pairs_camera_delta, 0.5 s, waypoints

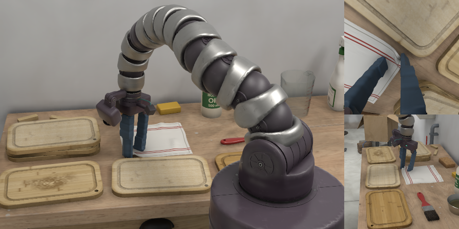R -136 120 1798, -6 93 37, -60 27 -76, 41. Camera 938, 0 -89 -45

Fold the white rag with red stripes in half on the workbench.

position x=+3 y=+3 z=+6 rotation rx=-2.0 ry=-0.7 rz=+1.4 grip=-7
